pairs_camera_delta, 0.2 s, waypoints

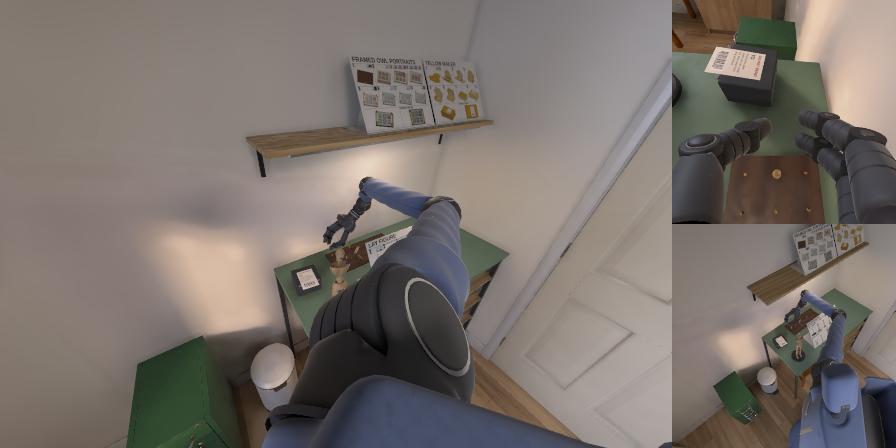R -29 99 1156, -63 76 16, -46 -53 71, 27, tips 0 -26 177, 15 24 178, -15 24 178. Base. Head -72 32. Camera 858, 0 -84 -54

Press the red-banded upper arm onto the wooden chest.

position x=+53 y=+6 z=+23 rotation rx=+1.0 ry=+1.7 rz=+2.0 grip=+1 thumb thumb_x=+0 thumb_y=+0 thumb_z=+0 index index_x=+0 index_y=+0 index_z=+0 middle middle_x=+0 middle_y=+0 middle_z=+0 | base forward=+0 left=+0 turn_left=+0.0
